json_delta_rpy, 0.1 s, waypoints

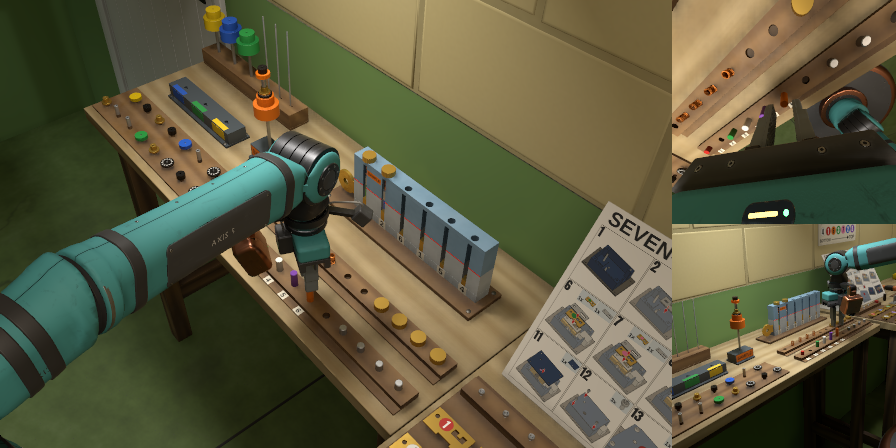R 487 11 58, 0 0 -100, -63 -78 0, 24. Camera -64 -468 885, 57 44 -70, 60 -80 -1

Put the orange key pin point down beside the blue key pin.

{"arm": {"position": {"x": 0.0, "y": 0.0, "z": -14.0}, "rotation": {"roll": -0.1, "pitch": -0.2, "yaw": -0.4}}}
